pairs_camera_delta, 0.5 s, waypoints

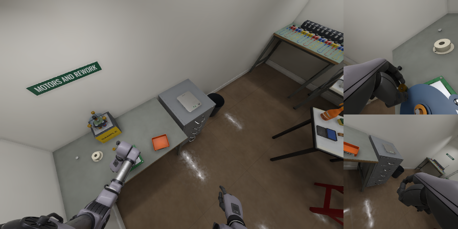R 260 451 631, 0 50 87, 31 -82 48, 0, tips 32 78 94, 26 110 121, 5 41 64, -11 37 59, -27 36 54. L -364 354 850, 0 50 87, 70 -62 36, 20, tips 15 -29 124, 22 -64 125, 5 -64 125, -12 -43 56, -28 -40 51. Base. Camera 1019, 0 -50 -87

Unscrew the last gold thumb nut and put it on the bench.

R: position x=+0 y=+0 z=+0 thumb thumb_x=+0 thumb_y=+0 thumb_z=+0 index index_x=+0 index_y=+0 index_z=+0 middle middle_x=+0 middle_y=-1 middle_z=+0 ring ring_x=+0 ring_y=+0 ring_z=+0 little little_x=+0 little_y=+0 little_z=+0 | L: position x=+2 y=+1 z=+1 rotation rx=+0.2 ry=+27.2 rz=+47.1 grip=+12 thumb thumb_x=+0 thumb_y=+5 thumb_z=+0 index index_x=+0 index_y=-6 index_z=+0 middle middle_x=+0 middle_y=-6 middle_z=+0 ring ring_x=+0 ring_y=+1 ring_z=+5 little little_x=+0 little_y=+2 little_z=+5 | base forward=+0 left=+0 turn_left=+0.0
